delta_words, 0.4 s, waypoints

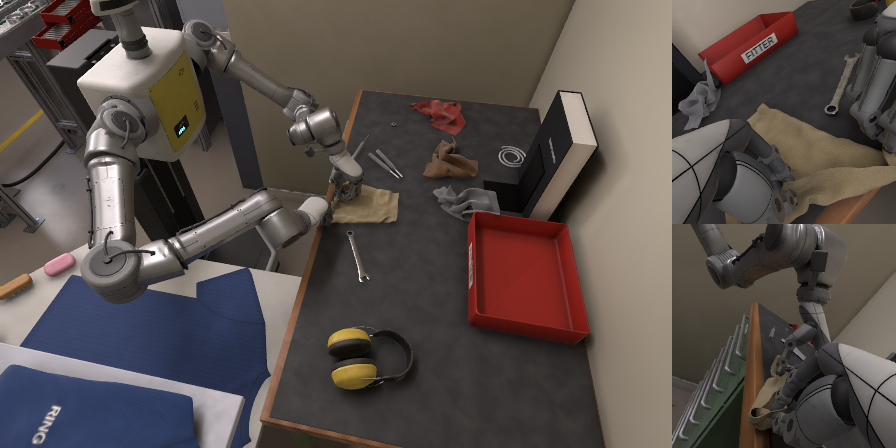R -57 862 696, 17 95 28, 49 -32 81, 0, tips 18 47 132, 24 60 135, 7 57 134, -11 55 131. L 10 879 809, -20 98 -6, -88 -15 44, 0, tips 18 -46 132, 24 -60 134, 6 -61 133, -11 -58 132. Base. Camera 1820, -1 78 62, 100 1 0

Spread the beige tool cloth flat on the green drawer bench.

R right 1 up 3 cw 1t500507497i500493497m500500500r500500500 L left 1 up 5 away 2 tipnear 1 ccw 1 tipright 1t500494498i499505498m500501500r500502500 B499500500
